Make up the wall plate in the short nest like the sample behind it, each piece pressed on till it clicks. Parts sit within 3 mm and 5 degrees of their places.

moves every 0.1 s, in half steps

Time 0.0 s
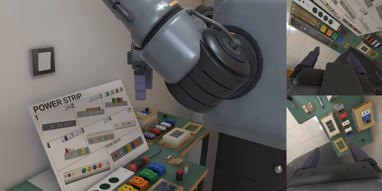C518 R553576533493600501436495577094e628483529 L504557448504600503520497598094e466464383

hold
R500496500 L500496500
R500488500e500488500 L500488500e500488500
R500476500e500476500 L500476500e500476500
R500466500e500466500 L500466500e500466500
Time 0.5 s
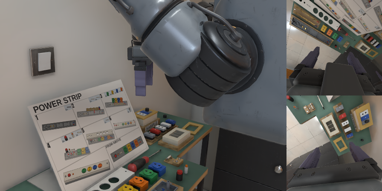C518 R553572533493600501436495577094e628481528 L504553448504600503520497598094e466462383

R500458500e500460498 L500458500e500460498
R500452500e502456498 L500450500e502456498
R500452500e502458498 L500452500e502456498
R500458500e500460500 L500458500e500458500
R500462500e500460500 L500462500e500460502
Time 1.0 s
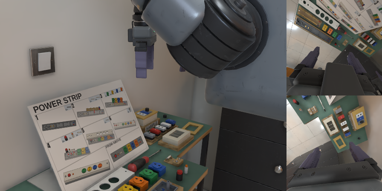C518 R553560533493600501436495577094e628469528 L504541448504600503520497598094e466450383

R500460500e500460500 L500462500e500460500
R500462500e500460500 L500462500e500462502
R500462500e498460500 L500462500e500462500
R500460500e500460500 L500460500e500460500
R500460500e500460500 L500460500e500460500
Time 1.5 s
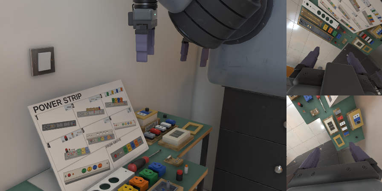C518 R553548533493600501436495577094e628458528 L504529448504600503520497598094e466439383

R500462500e500462500 L500462500e500460500
R500462500e500462500 L500460500e500462500
R500464500e500462500 L500462500e500462502
R500462500e500462500 L500464500e500462502
R500462500e500462500 L500462500e500462502
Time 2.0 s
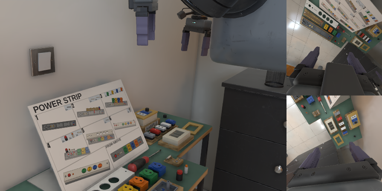C518 R553538533493600501436495577094e628447528 L504519448504600503520497598094e466428383

R500464500e498462502 L500464500e498462502
R500472500e496464504 L500472500e496464504
R500482500e498476502 L500484500e498478504
hold
hold
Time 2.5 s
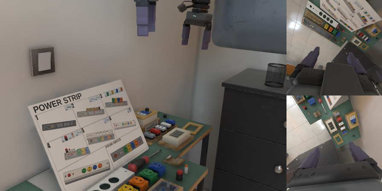C518 R553532533493600500436495577094e628439529 L504513448504600502520497598094e465421384

hold
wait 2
B502501500
B509508500
R498500500 B520518500
B530527500
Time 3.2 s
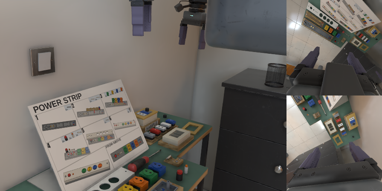C518 R548532533493600501436495577094e622440528 L499513448504600503520497598094e460421383

B534530500
B531528500
B522520500
B510509500
hold
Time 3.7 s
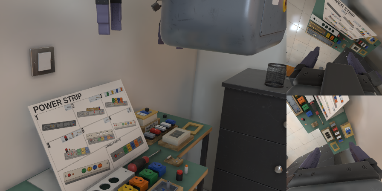C518 R528532530493600501436495577094e603439525 L479513445504600503520497598094e441421380

hold
hold
hold
hold
R500506500500504502460
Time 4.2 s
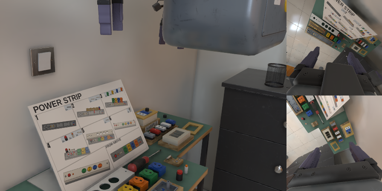C518 R529532530493600501436495577094e604439526 L480513445504600503520497598094e442421380

R502516500500508504460
R504528502499516508460
R504540502497524512500
R504548502499530514460
R504554500499532514467
